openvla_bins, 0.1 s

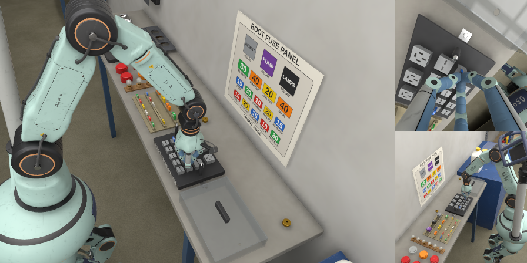R -32 104 1064, -6 72 69, -89 27 -36, 0, tips 0 -7 147, 7 4 146, -7 3 146. Base. Camera 1753, 7 -72 -69

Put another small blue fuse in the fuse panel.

128 125 126 128 128 128 13 128 123 129 133 131 129 123 131 129 128 128 128
